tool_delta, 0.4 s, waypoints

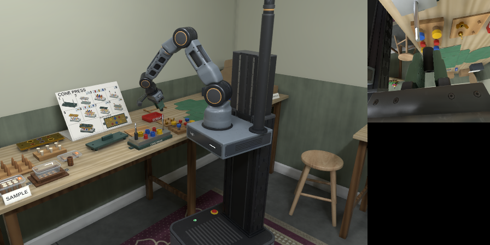R -142 541 1704, 35 88 32, -65 -1 76, 18. Base. Camera 733, 0 35 94, 100 1 0

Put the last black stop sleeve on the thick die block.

R520483500500501497482 B500500500
